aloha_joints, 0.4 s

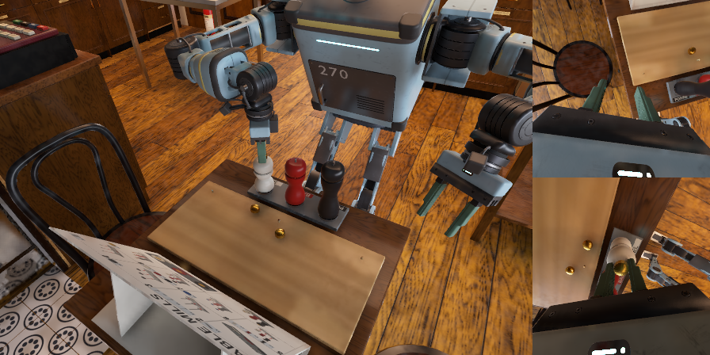R joints 110 31 -83 112 85 -95 138, 445 -99 898, 0 0 -100, -84 -55 0, 24. L joints 119 77 -89 121 -98 64 -160, 503 337 946, 43 -21 -88, -43 -90 0, 50. Torso joints 388. Base. Camera 1007 301 1430, -61 -43 -66, -54 84 -5
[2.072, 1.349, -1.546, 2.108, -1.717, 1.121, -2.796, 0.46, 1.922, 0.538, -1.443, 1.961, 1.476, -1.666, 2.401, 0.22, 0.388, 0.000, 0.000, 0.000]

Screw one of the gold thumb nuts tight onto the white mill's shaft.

[2.072, 1.348, -1.546, 2.108, -1.717, 1.122, -2.796, 0.46, 1.921, 0.539, -1.442, 1.965, 1.476, -1.666, 2.413, 0.32, 0.388, 0.000, 0.000, 0.000]
